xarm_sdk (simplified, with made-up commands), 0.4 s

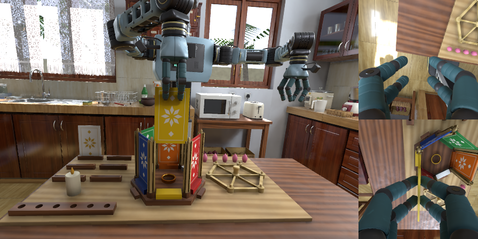R 611 -166 317, 0 1 -100, -99 15 0, 0, tips 19 -6 130, 19 8 130, -19 7 131, -19 -6 130. L 445 373 304, 0 0 -100, 0 -100 0, 32, tips 19 24 131, 19 -24 131, -19 -24 131, -19 24 131. Base. Camera 1060 -259 347, -95 24 -20, 23 97 4
right.set_servo_cartesian([610.9, -166.0, 316.7, 179.9, 0.7, -98.5])
right.set_gripper_position(0)
right.move_thumb(18.9, -5.5, 130.1)
right.move_index(18.6, 8.0, 130.0)
right.move_middle(-18.6, 7.2, 130.7)
right.move_ring(-18.6, -6.4, 130.4)
left.set_servo_cartesian([444.7, 372.8, 303.6, -180.0, 0.1, 0.0])
left.set_gripper_position(243)
left.move_thumb(18.6, 24.1, 131.1)
left.move_index(18.6, -24.0, 131.3)
left.move_middle(-18.6, -24.0, 131.3)
left.move_ring(-18.6, 23.9, 130.9)
base.move(0.0, 0.0, 0.0)

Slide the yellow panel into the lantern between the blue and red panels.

right.set_servo_cartesian([611.3, -165.2, 245.5, 179.9, 0.7, -98.5])
right.move_thumb(18.9, 4.6, 125.1)
right.move_index(18.6, -9.0, 121.0)
right.move_middle(-18.6, -12.4, 120.4)
right.move_ring(-18.6, 11.4, 120.4)
left.set_servo_cartesian([444.7, 373.1, 303.5, -180.0, 0.1, 0.0])
left.set_gripper_position(247)
left.move_thumb(18.6, 24.4, 131.1)
left.move_index(18.6, -24.6, 131.3)
left.move_middle(-18.6, -24.6, 131.3)
left.move_ring(-18.6, 23.6, 131.3)
